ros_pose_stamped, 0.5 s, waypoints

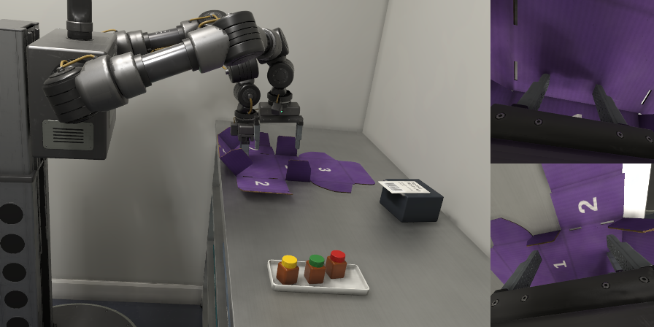R 596 -56 112, 10 4 -99, -99 10 -9, 106. L 532 85 15, 6 -1 -100, -10 -100 0, 70. Base. Camera 226 -1357 543, 20 92 -35, 98 -17 11
right_pose: {position: {x: 0.5963, y: -0.0562, z: 0.1120}, orientation: {x: -0.671, y: 0.740, z: -0.017, w: 0.050}}
right_gripper: {position: 0.1056}
left_pose: {position: {x: 0.5324, y: 0.0850, z: 0.0152}, orientation: {x: 0.998, y: -0.050, z: 0.032, w: 0.002}}
left_gripper: {position: 0.0700}
base: {forward: 0.0000, left: 0.0000, turn_left: 0.000}

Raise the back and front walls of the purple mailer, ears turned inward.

right_pose: {position: {x: 0.6615, y: -0.0614, z: 0.0583}, orientation: {x: -0.671, y: 0.740, z: -0.010, w: 0.045}}
left_pose: {position: {x: 0.5329, y: 0.0860, z: -0.0019}, orientation: {x: 0.998, y: -0.050, z: 0.029, w: 0.001}}
left_gripper: {position: 0.0701}
